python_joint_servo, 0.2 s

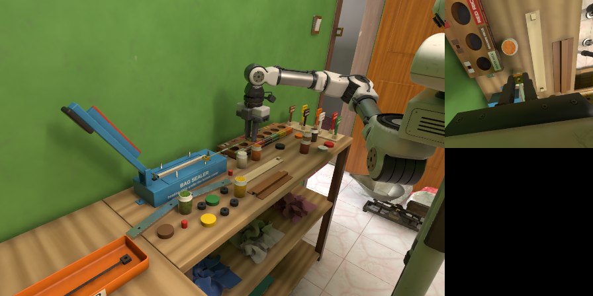R joints 58 105 -78 109 108 -96 -37, 692 -10 115, 0 -1 -100, -100 -1 0, 17. Torso joints 512. Base. Camera 149 743 495, 61 -67 -42, -73 -68 4
arm.servo_j([1.009, 1.834, -1.370, 1.902, 1.879, -1.681, -0.641])
arm.gripper.move(0.017)
torso.move(0.512)
base.move(0.000, 0.000, 0.000)

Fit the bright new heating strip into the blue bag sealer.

arm.servo_j([0.867, 1.849, -1.408, 1.811, 1.873, -1.664, -0.597])
arm.gripper.move(0.009)
